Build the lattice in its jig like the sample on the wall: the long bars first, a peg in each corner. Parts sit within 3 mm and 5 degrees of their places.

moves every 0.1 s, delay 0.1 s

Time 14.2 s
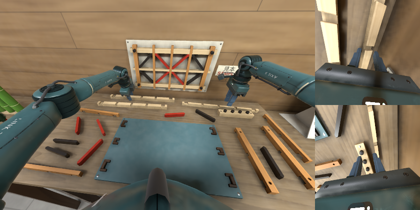C540 R598594365500600500516500599032e608541291 L452609400503595532511468594027e427547312 E500540

hold
hold
hold
L500489500
L501476498
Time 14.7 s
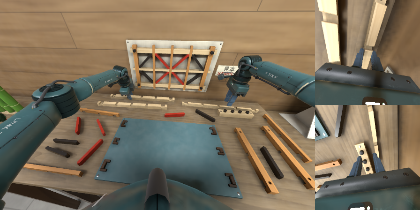C540 R598594365500600500516500599032e608541291 L452608400503595532511468594023e427547311 E500540

L506465489499500500500
R500499500 L514466477498500500500
L520477466498500501500e476479494
L525489458498500501500
L527498454497500500500
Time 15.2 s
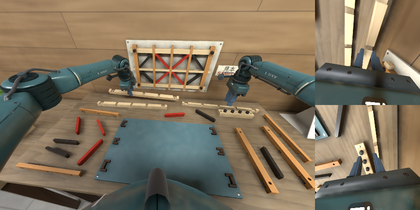C540 R598594365500600500516500599032e608541291 L461594385502595530511470595021e416537309 E500540

L527500454497500500500
L528501454497500501500
L528501454497500501500
L529501454
L528501454497500500500
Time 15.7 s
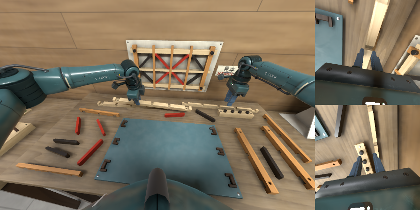C540 R598594365500600500516500599032e608541291 L474594363500596527511473596021e411534307 E500540

L528500454497500500500
L527500455497500501500e510494503
L526503457e513495504
L523508462498500501500e512499504
L516513473498500500500e511503504
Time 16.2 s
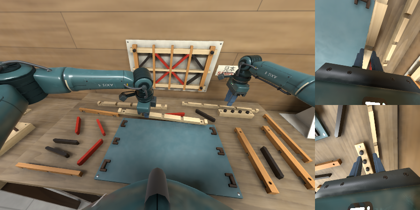C540 R598594365500600500516500599032e608541291 L488595341499597524511477597021e416531309 E500540

L509515485
L504510494
L505505497
L505501499
L505500499499502499500
